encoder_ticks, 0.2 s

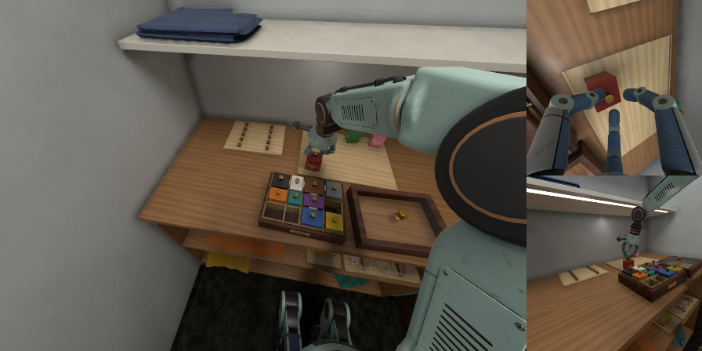R joints -14 16 93 -18 37 74, 584 102 104, 42 -5 -91, 59 -74 31, 31, tips 0 -23 146, 20 12 146, -20 12 146. Torso joints 117. Base. Camera 66 222 560, 62 10 -78, 16 -99 0
1892,2232,3101,1841,2471,2887,31,0,-23,146,20,12,146,-20,12,146,117,0,0,2048

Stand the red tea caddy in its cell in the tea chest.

1903,2257,3040,1913,2556,2727,15,0,-14,144,10,6,142,-10,6,142,117,0,0,2048
